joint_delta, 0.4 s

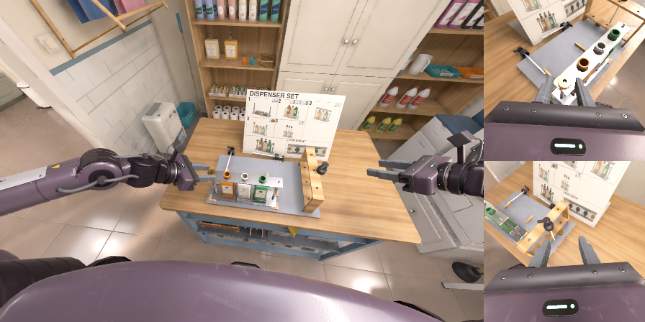R joints 139 114 -123 122 -66 13 -112, 448 -347 1133, 59 49 -65, 64 -77 0, 50. L joints 100 91 -120 137 -27 -5 -105, 421 163 1049, 49 -59 -65, -77 -64 0, 38. Torso joints 809. Base. Camera 128 9 1513, 61 8 -79, 13 -99 0

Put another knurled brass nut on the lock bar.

R484460452463549530456488 L518517528507461516524512 B500500500
